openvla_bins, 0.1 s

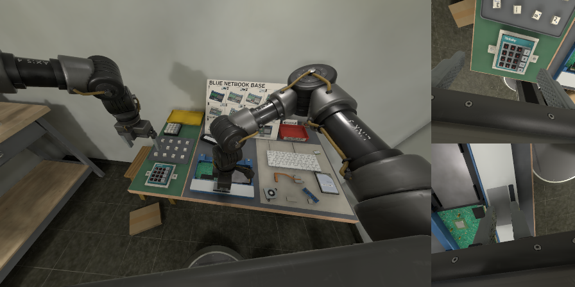R 34 169 594, -1 67 74, -10 74 -67, 22. L -291 9 587, 0 67 74, 99 10 -8, 110. Base. Camera 608, 0 -67 -74

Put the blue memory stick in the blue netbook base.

140 129 127 127 100 103 145 128 128 128 128 128 128 255 128 128 128
